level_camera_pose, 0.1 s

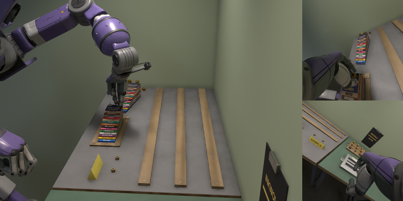R -305 435 680, 0 100 -1, 100 0 -8, 16, tips 17 25 107, 17 69 108, 6 44 74, -10 40 66. L -118 479 1262, -1 100 2, 42 2 -91, 19, tips 15 -30 124, 23 -64 125, 6 -64 125, -10 -41 66. Base. Camera 558, 0 35 94, 100 0 0
R424609420500600499600500492016t500500500i500500500m500500500r500500500 L471620566499600502542502409019t500500500i500500500m500500500r500500500 B500500500

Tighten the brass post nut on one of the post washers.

R424609420500600500600500492016i500499500 L471619565499600501553502415019i501500500m500500499
